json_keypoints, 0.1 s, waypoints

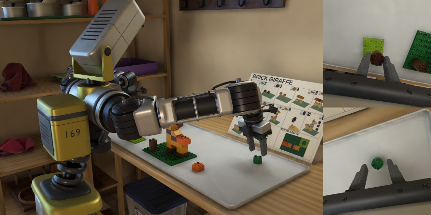R 558 -221 55, 24 -1 -97, -1 -100 1, 46. L 306 238 78, 14 2 -99, 7 -100 -1, 30. Base. Camera -346 -1005 549, 52 81 -27, 84 -54 -3
{"right": {"points": [529.2, -220.0, 171.6, 558.6, -187.8, 55.1, 558.1, -253.8, 55.4]}, "left": {"points": [289.0, 236.3, 196.4, 307.5, 213.4, 77.4, 303.9, 263.5, 77.8]}, "base": [0.0, 0.0, 0.000]}

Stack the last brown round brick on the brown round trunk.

{"right": {"points": [529.9, -220.9, 171.7, 558.4, -188.1, 55.0, 558.1, -254.2, 55.2]}, "left": {"points": [288.3, 187.6, 202.4, 305.7, 178.9, 83.6, 304.2, 198.8, 83.6]}}
